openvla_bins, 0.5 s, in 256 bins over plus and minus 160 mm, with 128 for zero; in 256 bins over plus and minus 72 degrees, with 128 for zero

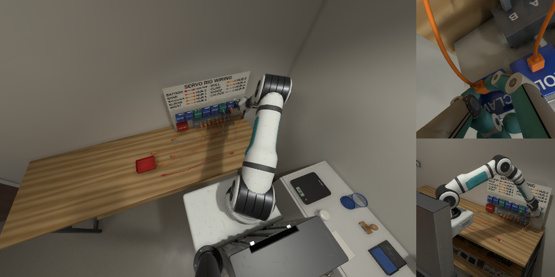R 252 -254 1123, -18 -10 98, -31 -94 -15, 38, tips 0 28 100, 13 -6 146, 16 22 108, -15 20 107, -13 -7 147. Camera 950, 0 -56 -83

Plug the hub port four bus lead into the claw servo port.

128 128 129 128 128 128 61 128 128 128 141 124 132 128 128 128 128 128 128 116 123 132
